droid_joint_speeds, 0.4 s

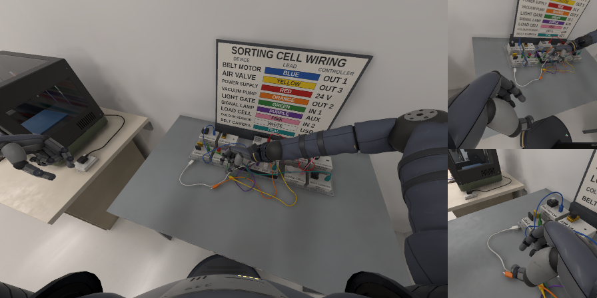R joints 88 33 -128 98 43 2 94, 491 -4 941, -31 59 -75, 88 47 1, 16, tips 15 25 124, 15 69 125, 6 43 74, -10 40 66, -22 39 59. L joints 78 103 -79 101 -39 78 172, 342 410 1157, -41 -64 -65, -91 35 23, 16, tips 15 -25 124, 15 -68 125, 7 -43 74, -10 -40 66, -22 -39 59. Torso joints 790. Base. Head 0 50. Camera 127 1 1496, 64 0 -77, 0 -100 0

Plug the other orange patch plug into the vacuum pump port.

[0.11, -0.10, -0.11, -0.01, 0.01, -0.03, 0.02, 0.83, 0.000, 0.000, 0.000, 0.000, 0.000, 0.000, 0.000, 0.000, 0.000, 0.000, 0.000, 0.000, 0.000, 0.000, 0.000, 0.00, 0.00, 0.00, 0.00, 0.00, 0.00, 0.00, 0.84, 0.000, 0.000, 0.000, 0.000, 0.000, 0.000, 0.000, 0.000, 0.000, 0.000, 0.000, 0.000, 0.000, 0.000, 0.000, 0.000, 0.000, 0.000, 0.000, 0.00, 0.00]
